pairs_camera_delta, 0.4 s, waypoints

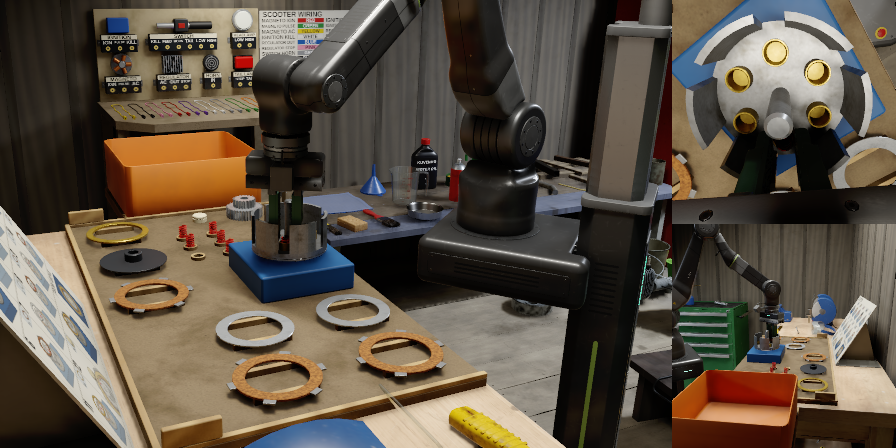R -75 13 1134, -2 95 32, 100 5 -8, 19. Base. Camera 1357, 2 -95 -32

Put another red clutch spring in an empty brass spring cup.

position x=-3 y=-54 z=-12 rotation rx=+0.0 ry=+0.0 rz=+0.0 grip=+8 | base forward=+0 left=+0 turn_left=+0.0
